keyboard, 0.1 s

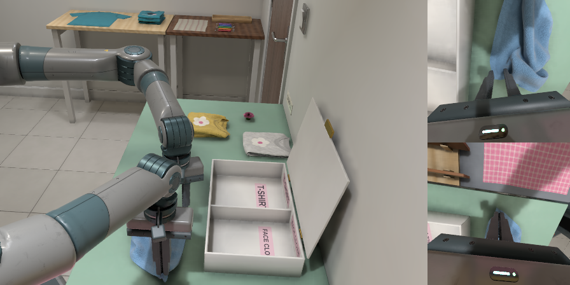R -88 684 548, 0 100 0, -100 0 4, 4. L -71 707 747, 0 100 0, -95 0 -30, 29. Base. Camera 723, 2 54 84, 100 -4 0

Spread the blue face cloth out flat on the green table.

R> x4 L> x1
